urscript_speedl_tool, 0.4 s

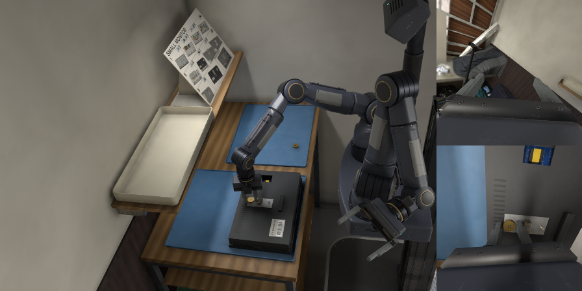R -95 1287 1150, 0 100 0, 100 0 -8, 31. L 207 998 705, -87 8 -48, -47 -35 81, 110. Base. Camera 1370, -11 65 76, 98 17 0

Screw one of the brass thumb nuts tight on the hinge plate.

speedl(in_tool([0.000, 0.001, 0.001, -0.01, 0.00, -2.07]), a=5) # right
rq_move(183) # right
speedl(in_tool([0.000, 0.000, 0.000, 0.00, 0.00, 0.00]), a=5) # left
rq_move(0) # left
set_base([0.000, 0.000, 0.000])
